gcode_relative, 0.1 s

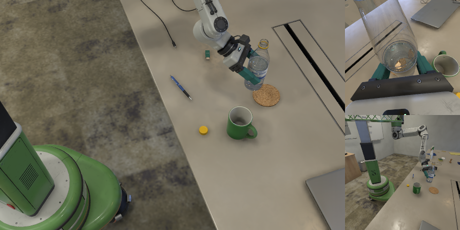R 492 -665 170, 3 -84 -55, -100 -4 0, 65. Camera -385 -777 1233, 48 24 -84, 43 -90 -1

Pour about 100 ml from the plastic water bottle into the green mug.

G91 G1 X3.0 Y-0.2 Z-4.0 A0.1 B-2.0 C0.0 S55.1
